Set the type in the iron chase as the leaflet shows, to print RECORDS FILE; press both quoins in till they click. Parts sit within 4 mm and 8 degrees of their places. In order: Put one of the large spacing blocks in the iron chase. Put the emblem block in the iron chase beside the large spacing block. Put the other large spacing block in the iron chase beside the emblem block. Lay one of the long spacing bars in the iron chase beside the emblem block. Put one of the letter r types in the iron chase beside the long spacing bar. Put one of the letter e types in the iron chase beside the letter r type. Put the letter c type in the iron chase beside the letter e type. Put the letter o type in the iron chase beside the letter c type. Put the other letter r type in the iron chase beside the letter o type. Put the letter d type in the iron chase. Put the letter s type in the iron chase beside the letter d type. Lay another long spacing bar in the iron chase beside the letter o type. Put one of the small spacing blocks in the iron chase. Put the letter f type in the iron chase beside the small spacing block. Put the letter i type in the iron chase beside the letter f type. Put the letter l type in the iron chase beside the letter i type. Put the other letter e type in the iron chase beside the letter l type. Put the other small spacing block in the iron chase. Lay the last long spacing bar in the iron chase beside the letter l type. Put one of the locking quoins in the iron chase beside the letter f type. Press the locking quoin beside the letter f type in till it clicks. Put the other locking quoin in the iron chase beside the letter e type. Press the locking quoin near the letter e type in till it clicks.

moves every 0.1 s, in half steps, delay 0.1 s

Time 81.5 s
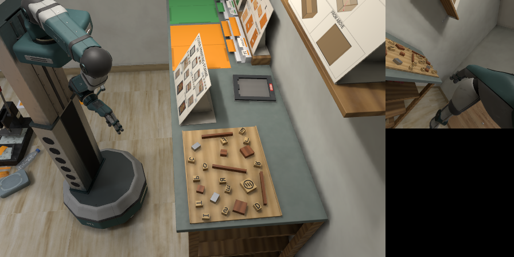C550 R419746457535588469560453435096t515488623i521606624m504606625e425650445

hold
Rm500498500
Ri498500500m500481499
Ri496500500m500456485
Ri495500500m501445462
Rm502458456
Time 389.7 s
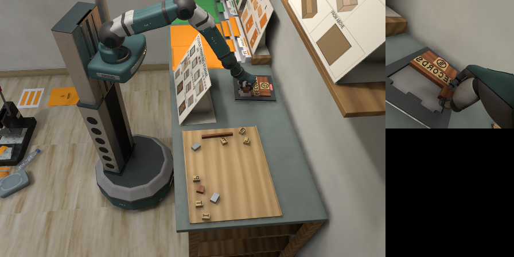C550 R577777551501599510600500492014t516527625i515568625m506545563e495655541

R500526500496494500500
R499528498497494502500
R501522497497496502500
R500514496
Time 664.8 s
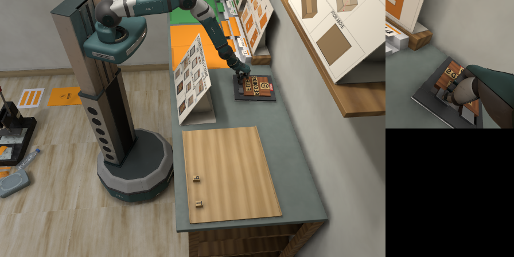C550 R573781576497599512600503496000t515540625i517552626m506544573e497655560

Rm500500497
Rm500500497
Rm500500497
Rm500500497
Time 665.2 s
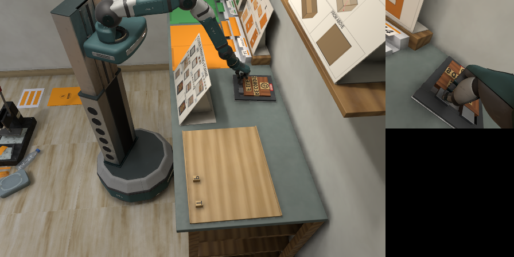C550 R573781576497599512600503496000t515540624i517551625m506544569e497655561

R500506500t501508498i501493498m500500499
R500490500t500496499i499505500m500500502
R499466483499502498500t500483500i498519501m500500506
R500442454498504497500t500479500i498522501m500500506
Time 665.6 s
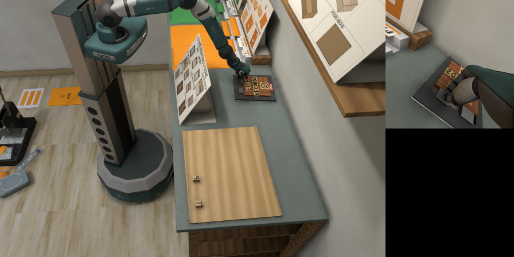C550 R573779575497599512600504496000t515539624i517553625m506544568e497654560

R502430430496506495500i499519500m500500505
R504426416495506496500i500509499
R503442432496506498500
R502472466
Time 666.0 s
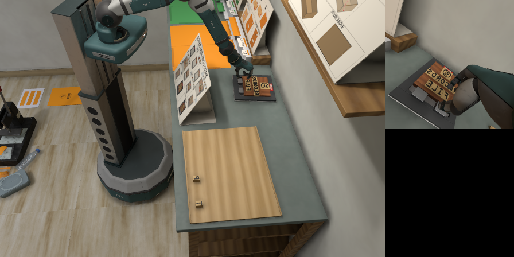C550 R574765561501600509600500492024t515520624i515574626m507544574e495641554

hold
R500502497
hold
hold
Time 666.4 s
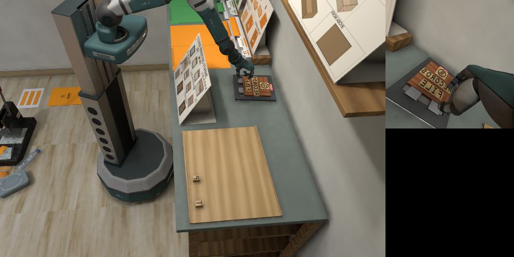C550 R574763558501600508600500491025t515519624i515574625m507544574e494638552

hold
hold
hold
hold
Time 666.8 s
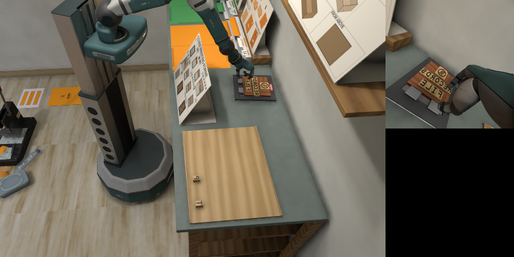C550 R574763558500600508600500491025t515519624i515574625m507544574e494638552

hold
hold
hold
hold
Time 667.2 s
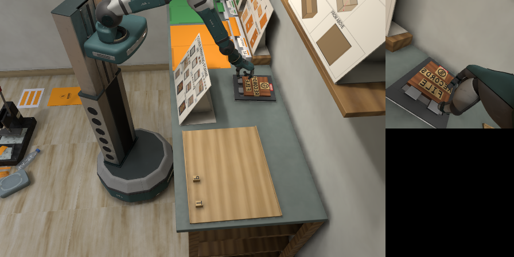C550 R574763558500600508600500491025t515519624i515574625m507544574e494638552

done
